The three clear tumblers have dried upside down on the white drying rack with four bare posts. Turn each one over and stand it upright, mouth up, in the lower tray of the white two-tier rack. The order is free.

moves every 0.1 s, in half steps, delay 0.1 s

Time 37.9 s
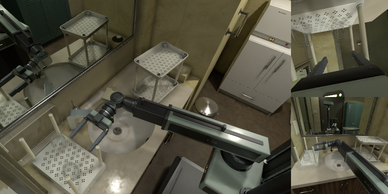C549 R448692337452516414588502452094e504681387

R493498477
hold
R500498500500500500500
hold
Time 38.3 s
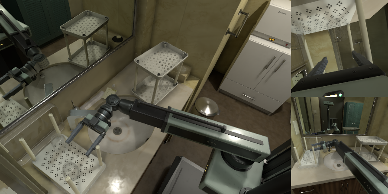C549 R447692334454516413588500453094e502681385

R500500500
R500508500e500508500
R500522500e500522500
R500536500e500536500
R500548500e500542500
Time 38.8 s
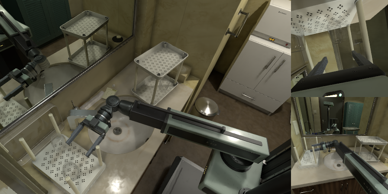C549 R447695334454516413588500453094e502683385

R500558500e498544499
R500556500e498544499
R500550500e500544500
R500548500e500544500
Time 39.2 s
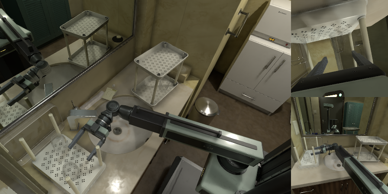C549 R447707334454517413588500453094e502695385

R500548500e500544500
R500548500e500544500
R500544500e500544500
R500536500e502544501
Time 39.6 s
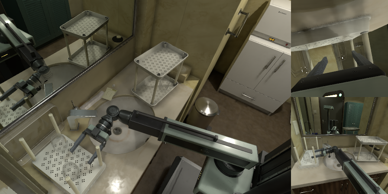C549 R447717334454517413588500453094e502705385

R500522500e502528501
hold
hold
R500498500
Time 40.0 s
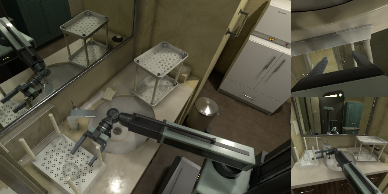C549 R447720334454516413588500453094e502709385

hold
hold
R500498500
R500492500e500492500
R500490500e500490500
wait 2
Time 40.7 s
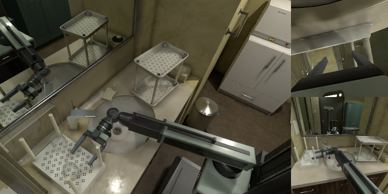C549 R447718334454516413588500453094e502707385

hold
R500500497
R493502487
R485504473501500498500
